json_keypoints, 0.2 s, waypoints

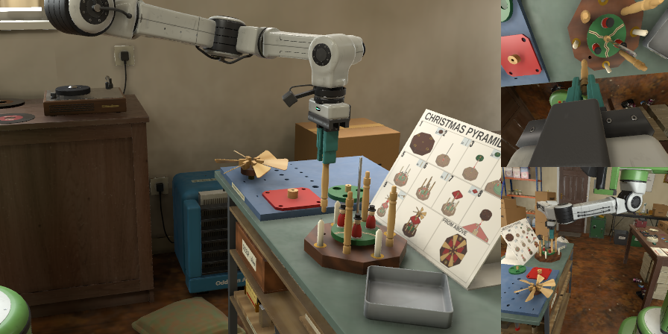R 846 20 205, 0 1 -100, 42 -91 0, 14. Base. Camera 752 -1244 571, -5 95 -30, 100 6 1
{"arm": {"points": [846.0, 18.9, 324.7, 839.0, 35.1, 204.7, 853.6, 3.9, 204.6]}, "base": [0.0, 0.0, 0.000]}

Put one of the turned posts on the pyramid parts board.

{"arm": {"points": [845.1, 74.3, 344.3, 839.9, 82.5, 224.2, 850.8, 65.2, 224.3]}, "base": [0.2, 0.1, 0.000]}
